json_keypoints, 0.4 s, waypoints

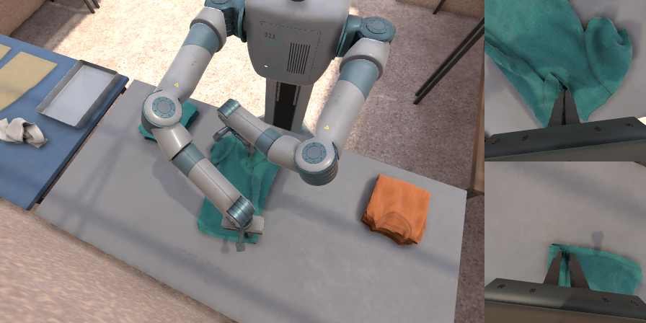R 683 30 23, 9 7 -99, 16 -98 -6, 19. L 356 -59 37, -2 24 -97, -49 -85 -20, 3. Base. Camera 793 110 979, -37 -18 -91, -32 95 -6
{"right": {"points": [672.5, 21.8, 142.6, 680.1, 49.4, 24.5, 686.5, 11.4, 22.3]}, "left": {"points": [357.6, -88.1, 153.9, 350.1, -69.0, 35.1, 361.3, -49.7, 39.7]}, "base": [0.0, 0.0, 0.000]}

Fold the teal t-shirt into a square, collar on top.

{"right": {"points": [672.0, 22.3, 137.0, 679.8, 49.8, 18.9, 686.2, 11.8, 16.7]}, "left": {"points": [357.6, -88.7, 153.8, 350.8, -68.3, 35.3, 360.6, -51.4, 39.4]}, "base": [-0.1, 0.0, 0.000]}
